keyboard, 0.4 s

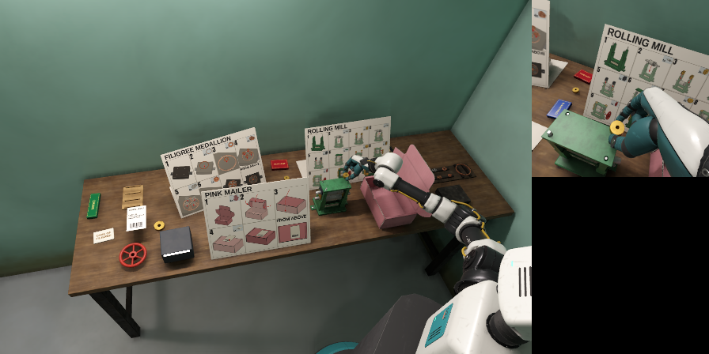R 382 1133 946, -41 91 -7, -22 -2 98, 11, tips 15 29 125, 15 65 126, 6 45 63, -10 43 56, -22 42 51. Base. Camera 1319, 3 77 63, 100 -3 0

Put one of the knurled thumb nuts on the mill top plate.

> f6 x11
